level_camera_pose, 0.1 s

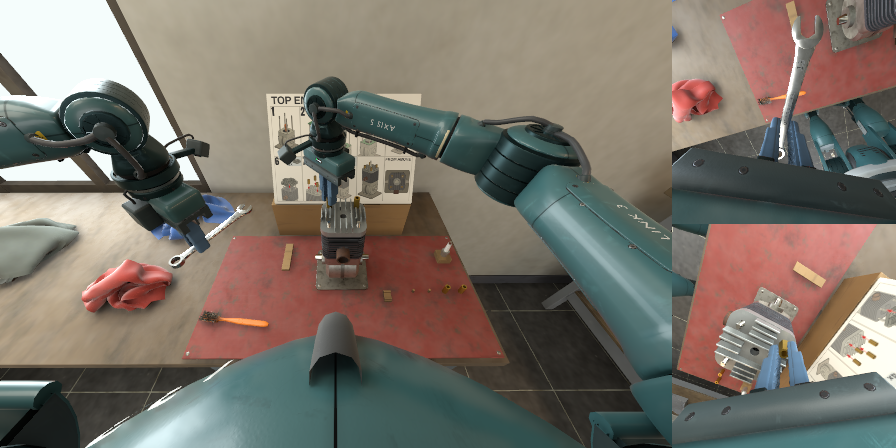R -16 335 411, 0 100 0, -67 0 74, 12. L -240 300 248, -1 100 1, 86 1 -51, 12. Base. Head 0 46. Camera 589, 0 72 70, 100 0 0
R496584353500600500433500574012 L440575312499600501586501449012 B500500500 E500500

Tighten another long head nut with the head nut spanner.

R496584353500600501448500585000 L440575312499600501586501449000
